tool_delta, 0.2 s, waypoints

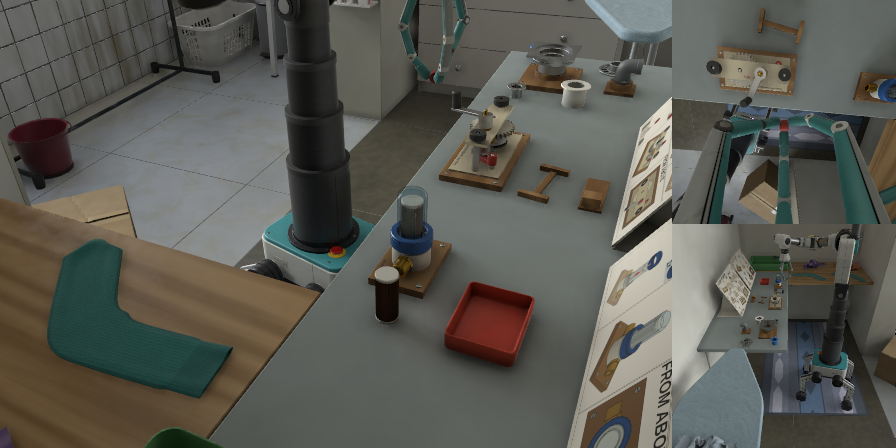R 143 374 976, -1 100 0, -78 -1 -62, 13, tips 0 -13 199, 12 6 199, -11 7 199. Base. Camera 1377, -3 56 83, 100 5 0

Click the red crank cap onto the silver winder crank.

R500499500500500501487t500507498i494494497m505496498 B522470554
